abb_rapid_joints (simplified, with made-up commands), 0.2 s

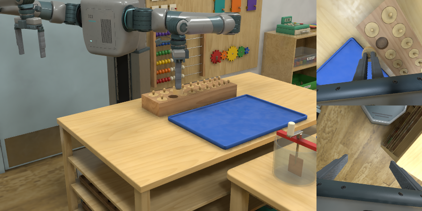R joints 104 32 -84 114 -74 97 -96, 511 -109 1017, 0 0 -100, 0 100 0, 128. L joints 93 107 -88 131 -88 94 -33, 303 552 898, 1 1 -100, -85 -53 -1, 10. Torso joints 621. Base. Camera 1788 1304 1432, -81 -47 -35, -49 87 -1
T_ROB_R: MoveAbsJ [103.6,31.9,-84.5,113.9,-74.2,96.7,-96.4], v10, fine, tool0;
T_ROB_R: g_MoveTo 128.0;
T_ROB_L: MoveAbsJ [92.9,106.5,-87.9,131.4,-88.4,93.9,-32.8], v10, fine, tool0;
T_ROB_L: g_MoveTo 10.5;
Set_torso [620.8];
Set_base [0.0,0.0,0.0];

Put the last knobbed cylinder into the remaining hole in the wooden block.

T_ROB_R: MoveAbsJ [103.5,31.8,-84.6,113.9,-74.3,96.7,-96.4], v10, fine, tool0;
T_ROB_L: MoveAbsJ [93.8,108.4,-88.4,138.8,-87.0,94.3,-27.3], v200, fine, tool0;
T_ROB_L: g_MoveTo 0.0;
Set_torso [622.1];
